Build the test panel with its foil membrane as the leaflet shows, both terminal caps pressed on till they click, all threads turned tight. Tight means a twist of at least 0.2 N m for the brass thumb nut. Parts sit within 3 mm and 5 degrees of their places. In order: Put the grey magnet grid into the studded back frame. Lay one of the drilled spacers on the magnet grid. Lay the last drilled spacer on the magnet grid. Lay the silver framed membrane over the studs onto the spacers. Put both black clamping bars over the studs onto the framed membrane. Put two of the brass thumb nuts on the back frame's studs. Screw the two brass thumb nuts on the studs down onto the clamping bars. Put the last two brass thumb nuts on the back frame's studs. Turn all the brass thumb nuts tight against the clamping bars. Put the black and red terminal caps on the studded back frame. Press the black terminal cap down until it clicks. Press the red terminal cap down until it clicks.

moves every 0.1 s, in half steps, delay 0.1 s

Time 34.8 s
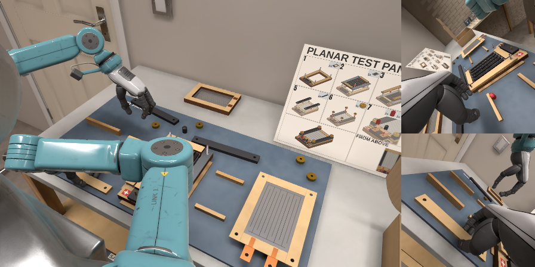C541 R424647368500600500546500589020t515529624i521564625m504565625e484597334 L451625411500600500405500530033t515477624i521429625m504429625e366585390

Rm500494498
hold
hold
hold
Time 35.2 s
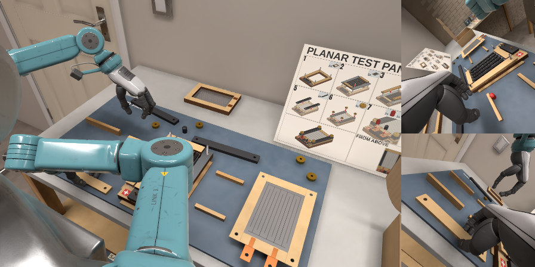C541 R424647368500600500546500589020t515529624i521564625m504564625e484597334 L451625411500600500405500530033t515477624i521429625m504429625e366585390

Rt503516495
hold
hold
Rt502515496i500492498
hold
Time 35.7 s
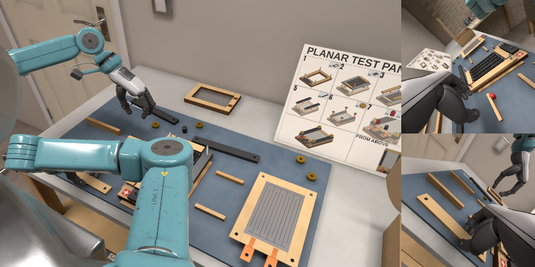C541 R424647368500600500546500589020t516529624i521565625m504564625e484597334 L451625411500600500405500530033t515477624i521429625m504429625e366585390

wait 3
R500490500
R500476500
R499452502
R502434501500498500500
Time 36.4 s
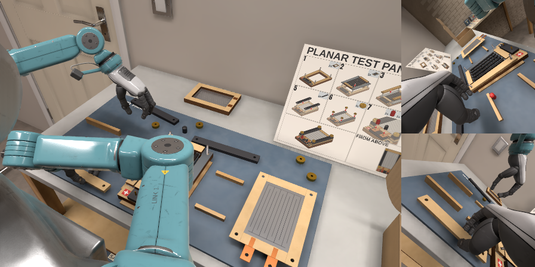C541 R424642368500600500546500589020t516530624i521565625m504564625e484595334 L451625411500600500405500530033t515477624i521429625m504429625e366585390

R508426501500494500500e513444510
R521432503500488500500e533424510
R546450505500472500500e573426504
R575472509500454500500e614454490
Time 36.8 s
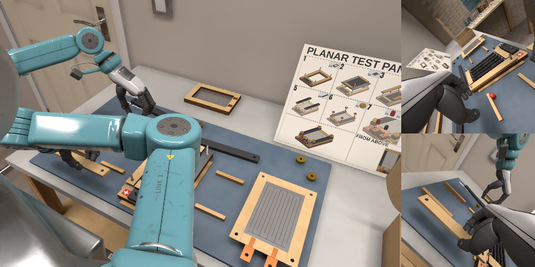C541 R428629369500600500536500593020t516530624i521565625m504564625e492581336 L451625411501600500405501530033t515477624i521429625m504429625e366585390

R597488513498440499500e645484470
R608494513500434500500e659506448
R612498513500430500500
R614500514498428499500
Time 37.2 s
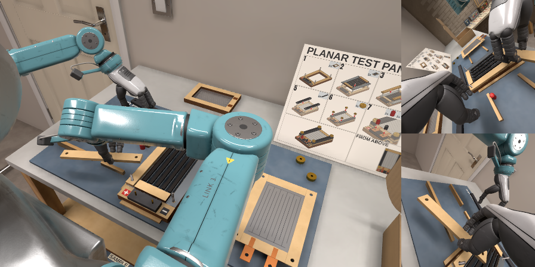C541 R450627371500600500491500600020t516530624i521565625m504564625e523580326 L451625411501600500405500530033t515477624i521429625m504429625e366585390

R615502516498428499500
R613502516500430500500
R610500514500432500500
R605498514500434500500
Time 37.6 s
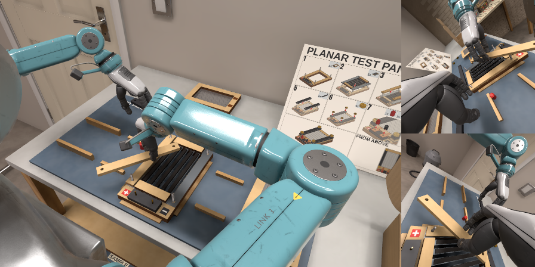C541 R473627374500600499444501583020t516530624i521565625m504564625e543581309 L451625411501600500405500530033t515477624i521429625m504429625e366585390

R603500515500436500500
R598504515500436500500
R578512511502448501500
R552518506502462501500
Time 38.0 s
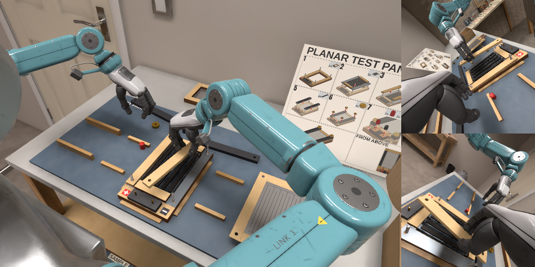C541 R493628377499600500415500553020t516530624i521565625m504564625e547584304 L451625411500600500405500530033t515477624i521429625m504429625e366585390

R528520501501480498500
R510518502
R500514500
R500508500
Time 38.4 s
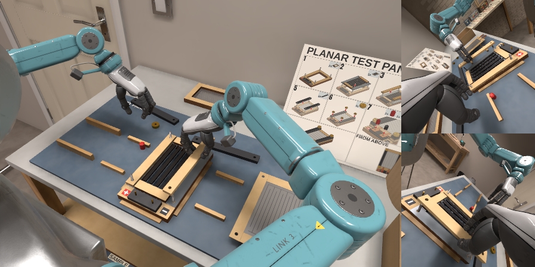C541 R497632377500600500411500545020t516530624i521565625m504564625e547587304 L451625411500600500405500530033t515477624i521429625m504429625e366585390

hold
hold
hold
R498500499499498502500
R500502500497496503500
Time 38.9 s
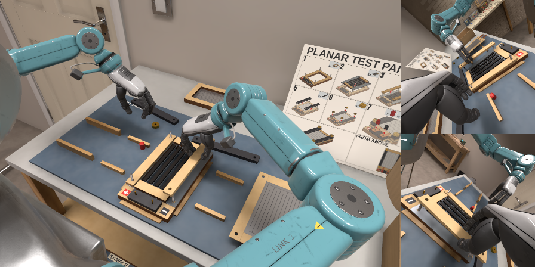C541 R497632377500600500410500544020t516530624i521565625m504564625e547587304 L451625411500600500405500530033t515477624i521429625m504429625e366585390

R500504500497494503500
R500506500497494503500
R499508497497494503500
R501510498497496503500
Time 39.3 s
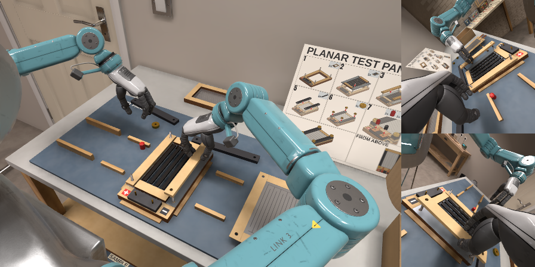C541 R496633377498600498409499541020t516530624i521565625m504564625e546588305 L451625411500600500405500530033t515477624i521429625m504429625e366585390

R500510500
R500510500
R500508500
R500506500
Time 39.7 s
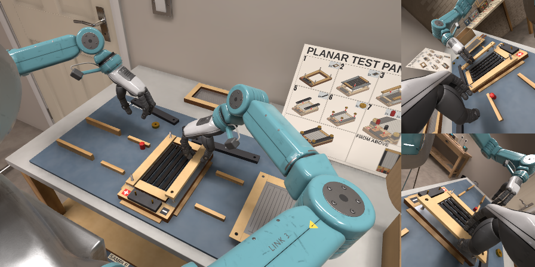C541 R496635377497600497408499540020t516530624i521565625m504564625e545589305 L451625411500600500405500530033t515477624i521429625m504429625e366585390

hold
hold
hold
R500504500
R500508500
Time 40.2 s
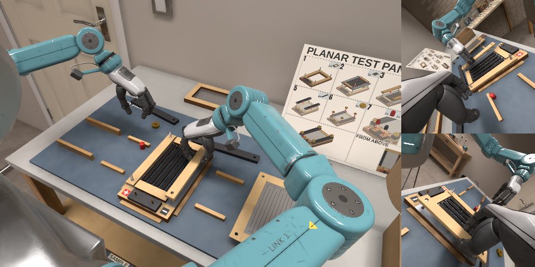C541 R496636377497600497408499540020t516530624i521565625m504564625e545590305 L451625411500600500405500530033t515477624i521429625m504429625e366585390

R500516500e500500500
R500520500
R501520498
R501520498
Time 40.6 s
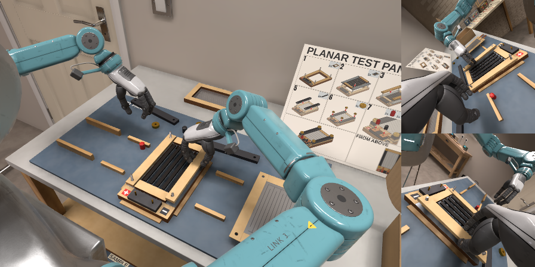C541 R496640377497600497408499540020t516530624i521565625m504564625e545591305 L451625411500600500405500530033t515477624i521429625m504429625e366585390

R500514500
R499508502
Ri500495499
R502508501
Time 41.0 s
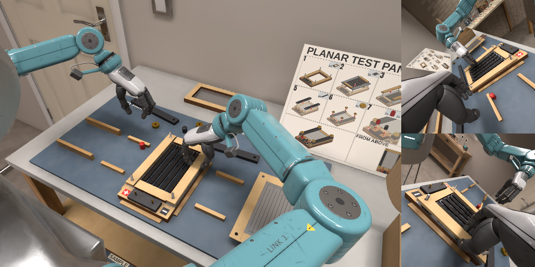C541 R496641377497600497408498540020t516529624i521564625m504564625e545591305 L451625411500600500405500530033t515477624i521429625m504429625e366585390

Rt500516495
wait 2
Rt500508498i500498499m500497499 Lt500506500i500494500m500493500
Rt501500500i500499500m500499500 Lt500512500i500488500m500488500
Rt500499500i500501500m500501500 Lt500512500i500488500m500488500
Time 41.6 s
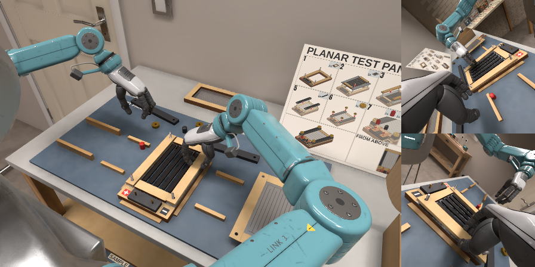C541 R496641377496600497408498540020t516529624i521565625m504564625e545592305 L451625411500600500405500530036t515478624i521427625m504428625e366585390

Rt500499500i500502500m500502500
Rt500499499i500503500m500503500
Rt500498500i500504501m500504501
R500506500t499496500i500507501m500507501
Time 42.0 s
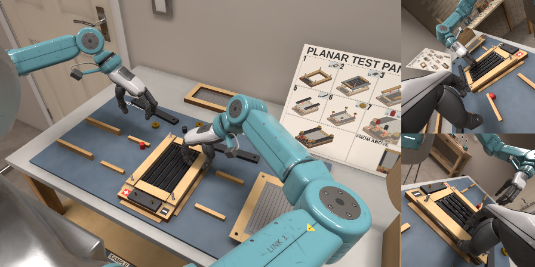C541 R497641377496600497408498540024t516526624i521565624m504565624e545592305 L451625411500600500405500530059t515490624i521416625m504416625e366585390

Ri500508501m500508501
Rt499498500i500509501m500508501
Ri500508501m500508501
R498500499i500507501m500507502 L507502494498496499500
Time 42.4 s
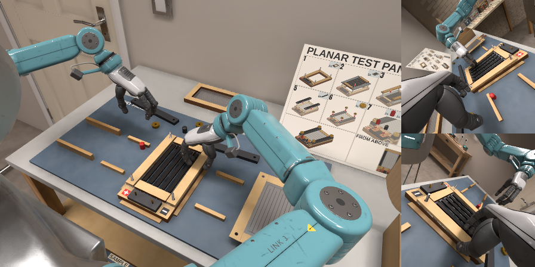C541 R497641377496600497408498540031t515523624i521570625m504569624e545592305 L451625411500600500405500530060t515490624i521416625m504416625e366585390

R498490499 L520502485496488498500
R503470499i500502501 L539502467490476498500
R506446496499504502500i500496500m500499500 L560502448486464496500
R520442485498514505500i500495500m500496500 L578504434484454493500
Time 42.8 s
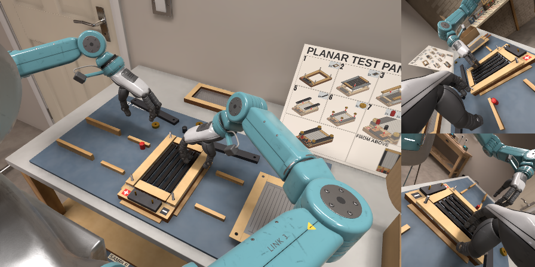C541 R497637377497600497408498540038t515523624i521576626m504576626e546589305 L457625406502600496402503518060t515490624i521416625m504416625e368586390

R543454471496528509500m500496499 L586506425480448491500
R566474455494544513500e551486415 L590506420478444490500e538498504
R585490442493558516500e555490387 L590504420480444491500e551498503
R596498433491566520500m500499500e549494371 L590504420480444491500
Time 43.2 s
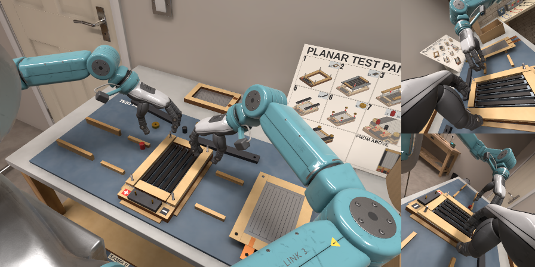C541 R504629371490599495418495557034t515523624i521572626m504572625e552587295 L473626393509599486401507486060t515490624i521416625m504416625e373587390

R596500431490568522500 L590504420478444490500
R596500431491568520500 L590504420478444490500
R596502431491568520500 L590504422478442490500
R597502429491566520500 L590506420480442491500
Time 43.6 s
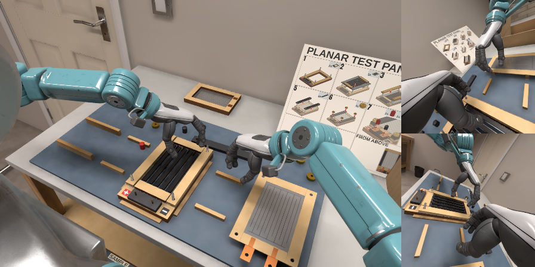C541 R526628356473596499461490592033t515523624i521571626m504571625e561584261 L495627373524594477418507443060t515490624i521416625m504416625e395592388

R597502429493566521500 L590506420480444491500
R597502429491568520500 L586508425480446491500e613526443
R595502430491568520500 L577510429482450492500e603506441
R591504433491564520500 L560518444487460494500e581488451
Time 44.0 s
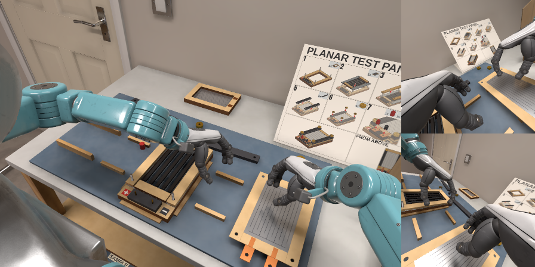C541 R543628343462592509504492600033t515523624i521571626m504571625e559581243 L512628359537590476443502418060t515490624i521416625m504416625e413597380

R585506437492560518500 L540526463492474494500e551482468
R569514450493548515500 L521530483495486496500e524490485
R543524467496532509500 L506524496
R523528482498518504500 L500516500
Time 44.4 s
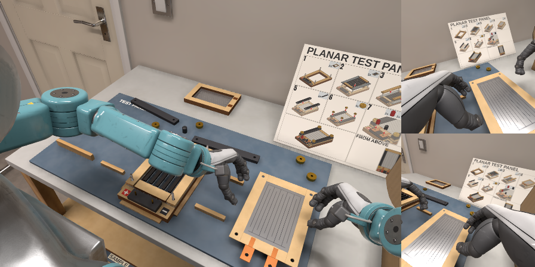C541 R562630330456587523548502588033t515523624i521571626m504571625e554576228 L521633350546586479461498408060t515490624i521416625m504416625e425595372

R510526493
R503516499
hold
hold
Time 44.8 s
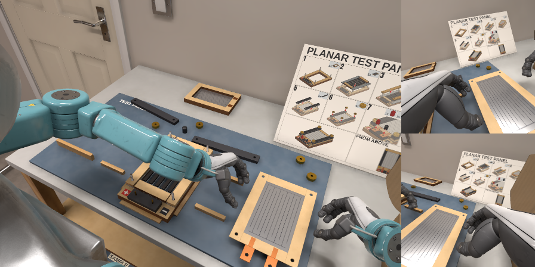C541 R564634328456586525553502585033t515523624i521571626m504571625e554576228 L521635350546586479461498408060t515490624i521416625m504416625e425596372

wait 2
Lt500502500i500499500m500507500
Lm499504501
Lm499509498
Lm500509498
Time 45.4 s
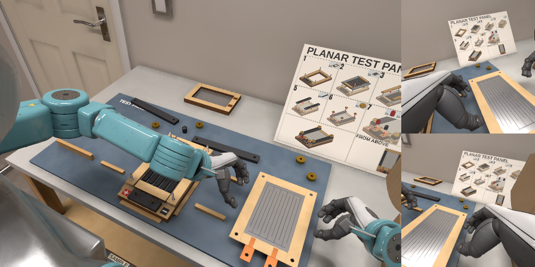C541 R564635329456587525552502585033t515523624i521571626m504571625e554576228 L521635350546586479461498408059t515492624i521415625m503422626e425595372

Lm501509498
Lm501509497
Lm500508497
Lm500508497
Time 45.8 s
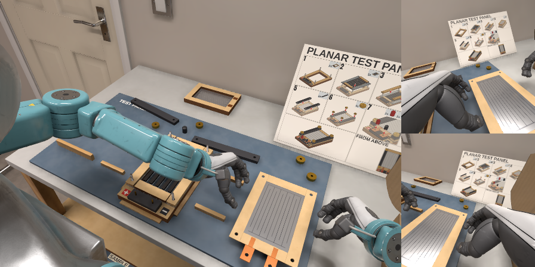C541 R564635329456587525552502585033t515523624i521571626m504571625e554576228 L521635350546586479461498408053t515492624i521415625m504434622e425595372

Lm500508496
Lm500508496
Lm500508496
Lm501507495
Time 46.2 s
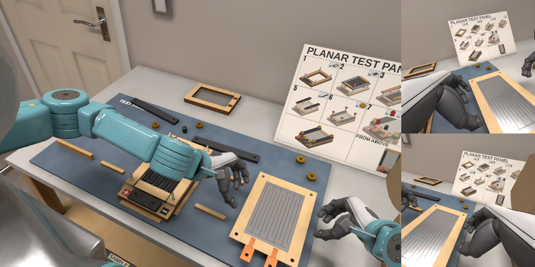C541 R564635329456587525552502585033t515523624i521571626m504571625e554576228 L521635350546586479461498408048t515492624i521415625m504444617e425595372

Lm501507495
Rt500485500i500507500m499496501 Lm500507495
Rm500491497 Lm500507495
Ri500507500 Lm500506494
